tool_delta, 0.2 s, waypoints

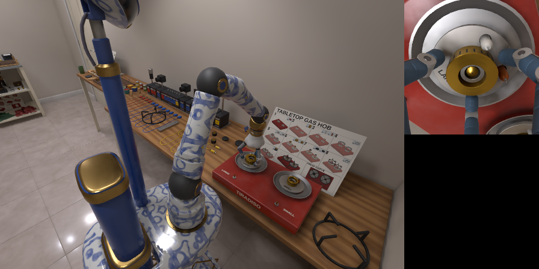R 254 635 744, 1 100 3, 97 -1 -25, 69, tips 0 -42 146, 37 21 147, -37 21 146. Base. Camera 731, 1 56 83, 100 -1 0

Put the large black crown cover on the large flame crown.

R500500495500500500501t500500500i501500500m500500500 B500500500
